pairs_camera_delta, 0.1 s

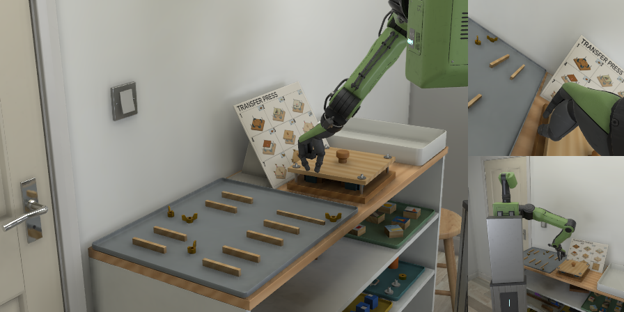R 224 32 2021, 7 95 30, -76 -15 63, 7, tips 15 31 124, 15 62 125, 6 44 74, -10 40 66. Base. Camera 766, -2 -95 -31

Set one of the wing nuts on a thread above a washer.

position x=+27 y=+11 z=-25 rotation rx=-0.6 ry=+9.3 rz=+2.2 grip=+1 thumb thumb_x=+0 thumb_y=+0 thumb_z=+0 index index_x=+0 index_y=+1 index_z=+0 middle middle_x=+0 middle_y=+0 middle_z=+0 ring ring_x=+0 ring_y=+0 ring_z=+0
